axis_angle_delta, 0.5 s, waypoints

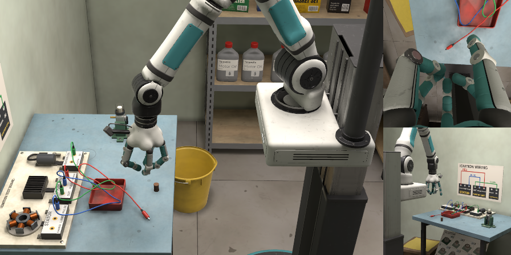R 502 162 189, 7 5 -100, -79 -61 -9, 18, tips 0 -17 132, 64 -21 155, 10 14 133, -10 14 133, -12 -4 145. Base. Camera 377 1340 1145, -1 -82 -57, -100 0 1

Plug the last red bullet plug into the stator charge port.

position: 0.0 0.0 -6.7; rotation: -0.31 -0.90 0.30 0.7; gripper: 1.7; thumb: 0.0 0.1 0.0; index: -2.8 0.9 0.1; middle: -0.1 0.0 0.0; ring: 0.0 0.0 0.0; little: 2.1 0.8 -1.7
base: 0.0 0.0 0.0
